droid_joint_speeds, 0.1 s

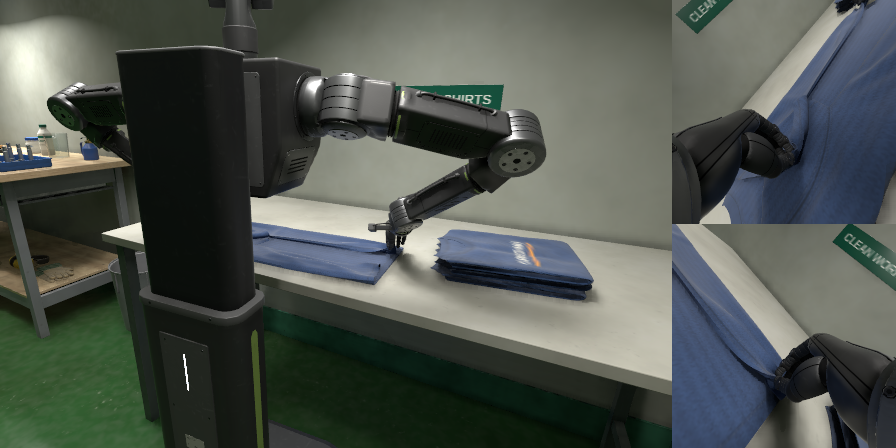R joints 68 73 -122 127 -29 -40 105, 401 -225 33, 29 11 -95, 89 34 31, 0, tips 14 37 102, 17 49 105, 3 47 104, -11 45 102, -23 47 92. L joints 46 95 -106 137 -32 -27 95, 293 280 45, 15 -8 -98, -89 41 -17, 0, tips 14 -36 102, 18 -48 105, 4 -48 104, -10 -44 102, -23 -46 92. Torso joints 752. Base. Camera -581 -462 408, 88 37 -30, 39 -92 1

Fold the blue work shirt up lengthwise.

[-0.03, -0.02, 0.00, -0.01, -0.03, -0.02, 0.02, 0.99, 0.000, 0.000, 0.000, 0.000, 0.000, 0.000, 0.000, 0.000, 0.000, 0.000, 0.000, 0.000, 0.000, 0.000, 0.000, 0.00, -0.01, -0.07, -0.04, -0.28, -0.01, 0.23, 1.00, 0.000, 0.000, 0.000, 0.000, 0.000, 0.000, 0.000, 0.000, 0.000, 0.000, 0.000, 0.000, 0.000, 0.000, 0.000, -0.001, 0.000, 0.000, 0.00]
